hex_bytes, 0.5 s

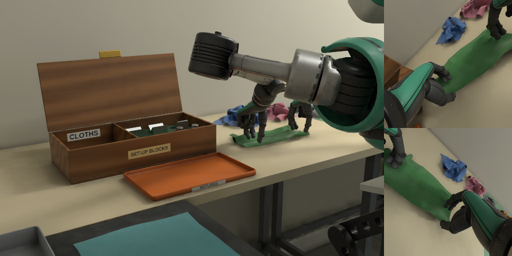R 366 404 1426, 0 100 0, -58 1 81, 34, tips 15 22 125, 24 72 125, 6 72 125, -10 40 66, -22 39 59. L 197 404 1322, 1 100 0, 41 0 -91, 35, tips 15 -22 124, 24 -72 125, 6 -72 125, -10 -40 66, -21 -39 60. Base. Camera 434, 0 27 96, 100 1 0

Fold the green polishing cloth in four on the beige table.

8007FE85E8087F37E7A228008008008008008008008008008008008008008008007F97FA885800801816A33800800800800800800800800800800800800800800800800800800
